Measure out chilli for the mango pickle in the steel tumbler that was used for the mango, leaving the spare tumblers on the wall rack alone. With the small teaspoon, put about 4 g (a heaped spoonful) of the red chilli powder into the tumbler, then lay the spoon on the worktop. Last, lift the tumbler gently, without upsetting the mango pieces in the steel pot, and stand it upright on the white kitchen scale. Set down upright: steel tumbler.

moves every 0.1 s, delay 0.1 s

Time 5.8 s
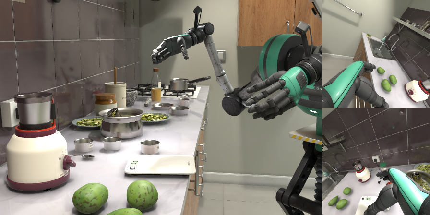C511 R509516583484556419402500520096t515488623i521606624m504606625r487607622l472604602e578566627 L555535467413543525521485597096t515512623i521394624m504394625r487393622l472396602e647562430

hold
Rm500498500
Ri498500500m500481499r500489501l500498501
Ri496500500m500456485r500458494l502476507
Ri495500500m502444462r502436467l506446496
Rm502458456r503448447l507438468
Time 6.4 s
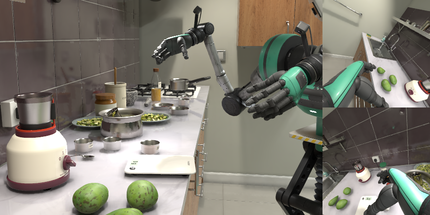C511 R509516583484556419402500520086t515488623i518605624m504573618r487578620l473590608e578566627 L555535467413543525521485597096t515512623i521394624m504394625r487393622l472396602e647562430

Ri498500500m502481468r502475456l504461454
Rl502488462
Rm500499494l500500484
Ri500499500m500500495r500501495l501501494
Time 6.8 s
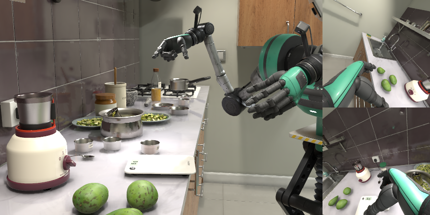C511 R509516583484556419402500520071t515488623i516605624m506543579r490539571l478539563e578566627 L555535467413543525521485597096t515512623i521394624m504394625r487393622l472396602e647562430

R497502499501499501500t500506501i499494501
R493506498504497503500t500511501i499489501
R487512496507495505500t500512501i500485498
R481516494509492506500t500511499i500486493
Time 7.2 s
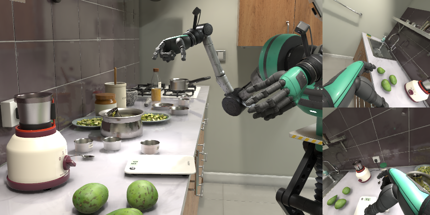C511 R507518582484558420402497517059t515496624i515596625m506543574r490540567l479539559e578566627 L555535467413543525521485597096t515512623i521394624m504394625r487393622l472396602e647562430

R477520493511491508500t500511494i500487486
R475522492513490509500t500513486i501489485
R474523491514489510500t500511484i501490490
R473523491514489510500t501509488i502490496
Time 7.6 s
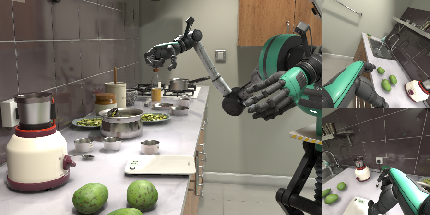C511 R496528579488570430402482500031t516513612i516576609m506543574r490540566l479539559e577565627 L555535467413543525521485597096t515512623i521394624m504394625r487393622l472396602e647562430

R473524491514489510500t501510494
R473524491514489510500t501510498i501495500
R474523491514489510500t501509500i500497500
R474523491514489510500t500502499i501495498m500500499r500500498l500500499
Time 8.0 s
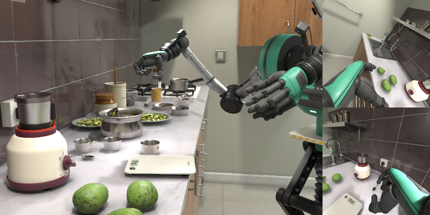C511 R487537576488580441405472482018t517523607i517569608m506543574r490540566l479539559e575563627 L555535467413543525521485597096t515512623i521394624m504394625r487393622l472396602e647562430

R474523491514489511500t500496500i500497500m500500501r500500499l500500501
R473524491513489511500t500500499l500500501
R474524491513489510500t501503500m500500501r500500501
R474524491514489510500
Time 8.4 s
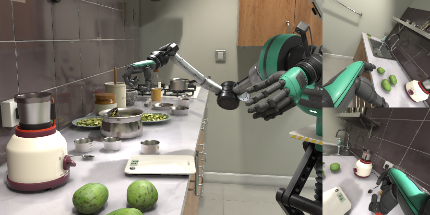C511 R476547573484588455414465462016t517524606i517566608m506543575r490540566l479539560e571560628 L555535467413543525521485597096t515512623i521394624m504394625r487393622l472396602e647562430

R474523490514489511500t500503499i501496498m500500499l500500499e486484501
R474524490514489511500t500509496i502489495m500500497r500500498l500500497
R474523491513489510500t500502499i500497499m500500499r500500499l500500499
R474524491513489510500t500499501i499503501m500500501r500501500l500500501
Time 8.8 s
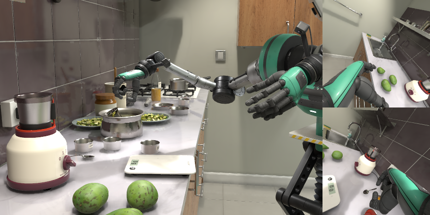C511 R465557570477592469427463443005t517531604i519560605m506543573r490540565l478539558e565554628 L555535467413543525521485597096t515512623i521394624m504394625r487393622l472396602e647562430

R474523491514489510500i499507503
R474524491514489511500r500500501
R474523491514489511500
R475524491513489511500
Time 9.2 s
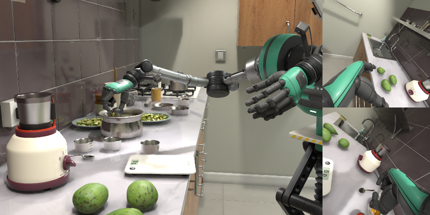C511 R454567566468593483442467426011t517528606i518566608m506543574r490540566l478539560e558548625 L555535467413543525521485597096t515512623i521394624m504394625r487393622l472396602e647562430

R474523491513489510500
R474525491513488510500
R474525490514488510500
R475526490514488510500
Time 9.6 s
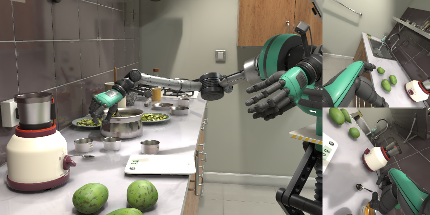C511 R443577564457590494459475412011t517528606i518566608m506543574r490540566l478539560e551549617 L555535467413543525521485597096t515512623i521394624m504394625r487393622l472396602e647562430

R475527490514489510500
R475529490514489510500
R476530490513489510500
R477528491512489510500
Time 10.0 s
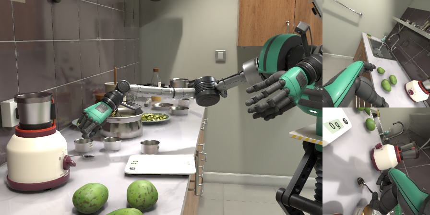C511 R433588560446584503476488404011t517528606i518566608m506543574r490540566l478539560e544552603 L555535467413543525521485597096t515512623i521394624m504394625r487393622l472396602e647562430

R481524492510491508500
R486518493508493506500
R492511495505496504500
hold
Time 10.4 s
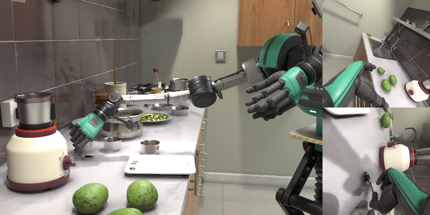C511 R425597558437577507488499401011t517528606i518566608m506543574r490540566l478539560e538550589 L555535467413543525521485597096t515512623i521394624m504394625r487393622l472396602e647562430

hold
hold
hold
R501504497501498500500
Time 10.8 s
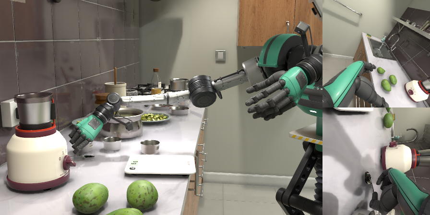C511 R425598557436577507488500401011t517528606i518566608m506543574r490540566l478539560e538549587 L555535467413543525521485597096t515512623i521394624m504394625r487393622l472396602e647562430

R502508494501497500500
R502510493500497500500
R501509496
R500506499
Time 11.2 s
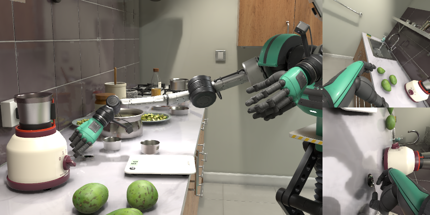C511 R425601555436576506492500400011t517528606i518566608m506543574r490540566l478539560e537549585 L555535467413543525521485597096t515512623i521394624m504394625r487393622l472396602e647562430

hold
hold
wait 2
Rt500502500i500497500
Rt500505500i500495500
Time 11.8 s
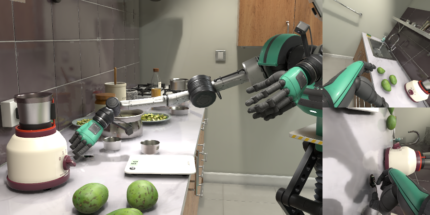C511 R425602555436576506492500400011t517528606i518566608m506543574r490540566l478539560e537549584 L555535467413543525521485597096t515512623i521394624m504394625r487393622l472396602e647562430

Ri500495500
Ri500495500
Ri501495500
Rt500501500i501495500
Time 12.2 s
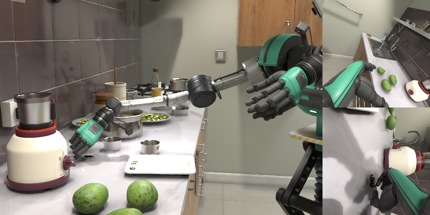C511 R425602555436576506492500400003t517533606i518560608m506543574r490540566l478539560e537549584 L555535467413543525521485597096t515512623i521394624m504394625r487393622l472396602e647562430

Rt500502500i501495500
Rt500503500i500495500
Rt500503500i500495499
Rt500503500i500496499
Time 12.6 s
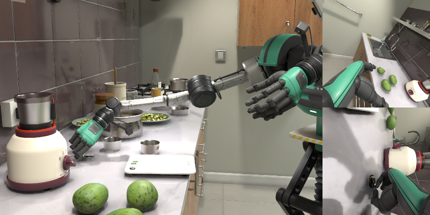C511 R425602555436576506492500400000t517535606i519554608m506543574r490540566l478539560e537549584 L555535467413543525521485597096t515512623i521394624m504394625r487393622l472396602e647562430

Rt500501500
Rt500501499m500501499r500500499l501500499
Rm500500497r500500497l501500498
Rt501502499i501497499l501500497
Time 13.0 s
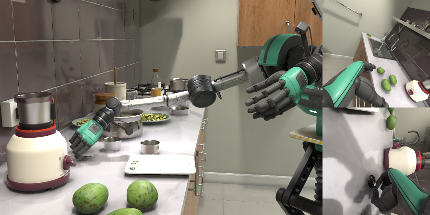C511 R425602555436576506492500400000t517536606i519553608m506543573r490540566l479539559e537549584 L555535467413543525521485597096t515512623i521394624m504394625r487393622l472396602e647562430

Rm500500497r500500497
Rm500500497r500501498l500500498
Rt500503499r500501498l500501498
Rr500501498
R502500500500502500500i500497498m500501499r500501498
R505500498500505500500l500500499
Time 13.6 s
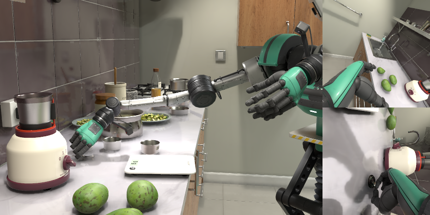C511 R425602555436576506492500400000t517536606i520552608m506543569r490541561l479540555e537549584 L555535467413543525521485597096t515512623i521394624m504394625r487393622l472396602e647562430

R509500496500508500500m500500499
R514501493500512500500t501503498m500500499
R518501492500515500500r500500499
R521501489500517500500
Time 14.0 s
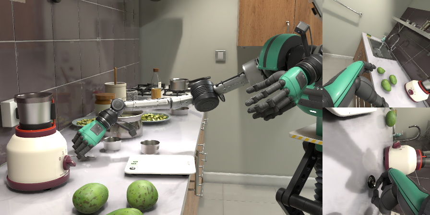C511 R428602554437577513481501402000t517536606i519552608m506544568r490541560l478540555e541555592 L555535467414543525521485597096t515512623i521394624m504394625r487393622l472396602e647562430

R521501488500518500500m500500499l500500499
R521501488499518500500
R520500489499519500500
R520500489500519501500
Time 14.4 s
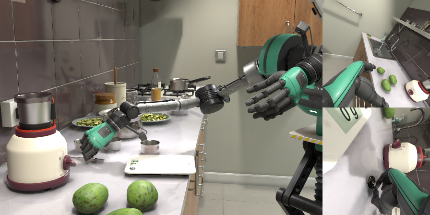C511 R437602551442577527459501409000t517536606i519552608m506544567r490541559l478540554e547559600 L555535467413543525521485597096t515512623i521394624m504394625r487393622l472396602e647562430

R520500489500519501500e506512495
R520500490500519500500
R519500491500519500500
R518500491500518500500
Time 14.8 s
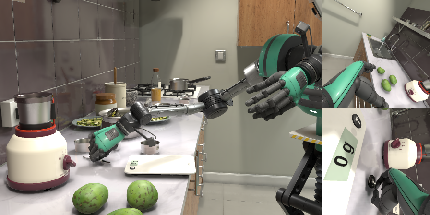C511 R446602547450577540437500422000t517536606i519552608m506544567r490541559l478540554e550564599 L555535467413543525521485597096t515512623i521394624m504394625r487393622l472396602e647562430

R515499492500515500500
R512499493501511500500
R507499496501507500500
hold
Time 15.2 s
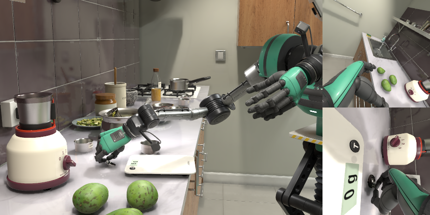C511 R452602544460577550422500437000t518536606i519552608m506544567r490541559l478540554e551568594 L555535467413543525521485597096t515512623i521394624m504394625r487393622l472396602e647562430

R501500500
hold
hold
Ri500498499
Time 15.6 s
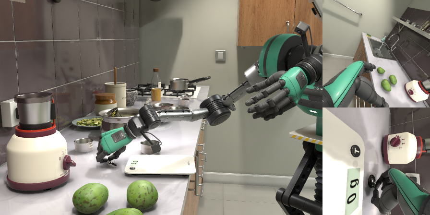C511 R453602544461577551421500439000t518536606i519552608m506544567r490541559l478540554e551569593 L555535467413543525521485597096t515512623i521394624m504394625r487393622l472396602e647562430

Rt500501500i500499500
Rt500499500i500501500
Rt500498500
Rt500497500i500502500
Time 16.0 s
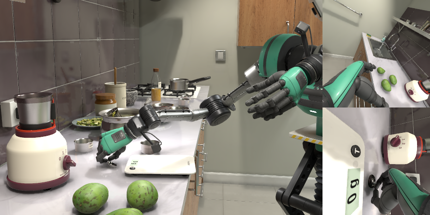C511 R453602544461577551421500439000t518536606i519552608m506544567r490541559l478540554e551569593 L555535467413543525521485597096t515512623i521394624m504394625r487393622l472396602e647562430

Rt500497500i499503500
Rt500494501i499508500m500500502r500500501l500500501
Rt500492502i499512500r500499503l500500502
Rt500495501m500500502r500498503
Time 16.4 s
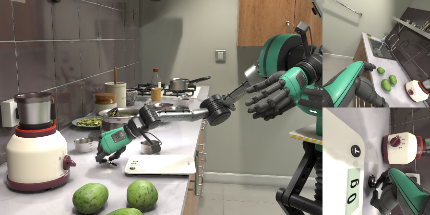C511 R453602544461577551421500439003t517532606i519556608m506544567r490541559l478540554e551569593 L555535467413543525521485597096t515512623i521394624m504394625r487393622l472396602e647562430

Rt500499500m500500502r500498503l500500502
Rm500500505r500500502
Rt500501499m500500505r500500502l500500502
Rr500501503l501499503
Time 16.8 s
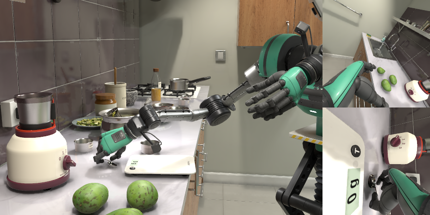C511 R453602544461577551421500439012t517528607i518566608m506544570r490539563l478540556e551569593 L555535467413543525521485597096t515512623i521394624m504394625r487393622l472396602e647562430

hold
Rm500500501
hold
R499496501499500499500
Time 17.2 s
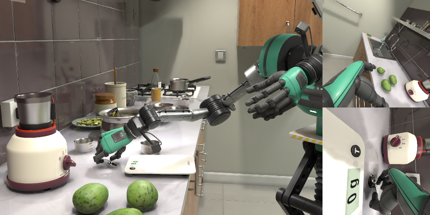C511 R453602544461577551421500439012t518528606i518566608m506544574r490540566l479539559e551569593 L555535467413543525521485597096t515512623i521394624m504394625r487393622l472396602e647562430

R498489503496500498500
R496482506493501495500
R495479508490501493500
R493478510488500491500
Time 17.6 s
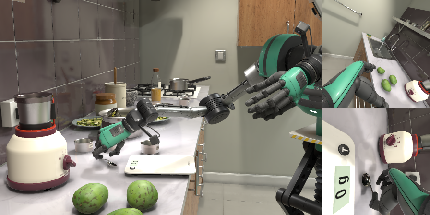C511 R452598545465582546420500440012t518528606i518566608m506544574r490540566l479539559e550567594 L555535467413543525521485597096t515512623i521394624m504394625r487393622l472396602e647562430

R492482510487500490500
R492488510486500489500
R493494510485500489500
R493498510485500489500
